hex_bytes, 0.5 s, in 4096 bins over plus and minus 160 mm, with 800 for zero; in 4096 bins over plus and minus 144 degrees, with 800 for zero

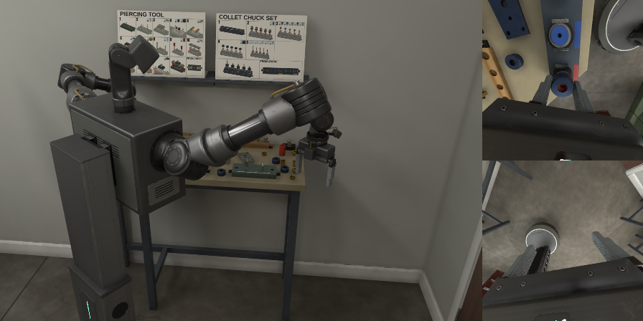R 249 715 1269, 0 100 0, 73 0 -68, 110. L -496 924 1890, 0 100 0, -35 0 -94, 40. Base. Camera 1032, 1 46 89, 100 -1 0

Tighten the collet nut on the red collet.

8008008008008008000008018048017FF8019C1FEB800800800
